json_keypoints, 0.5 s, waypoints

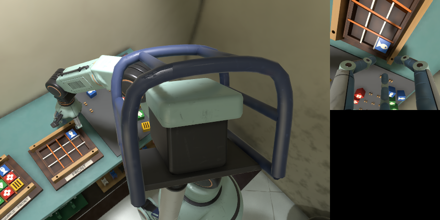R 468 221 88, -2 1 -100, 100 -2 -2, 48, tips 0 -32 146, 28 16 146, -28 16 146. Base. Camera -106 386 1132, 32 -41 -85, -64 -76 12
{"arm": {"points": [470.3, 220.0, 208.2, 433.7, 221.5, 88.9, 501.9, 220.0, 87.5], "thumb": [0.0, -31.6, 146.1], "index": [27.8, 16.3, 146.4], "middle": [-28.3, 15.8, 146.3]}, "base": [0.0, 0.0, 0.000]}

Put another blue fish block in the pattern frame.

{"arm": {"points": [575.4, 76.9, 196.8, 544.6, 89.9, 76.5, 607.9, 63.6, 77.0], "thumb": [0.0, -31.9, 146.1], "index": [28.0, 16.5, 146.3], "middle": [-28.4, 15.5, 146.2]}, "base": [-0.1, 0.2, 0.000]}
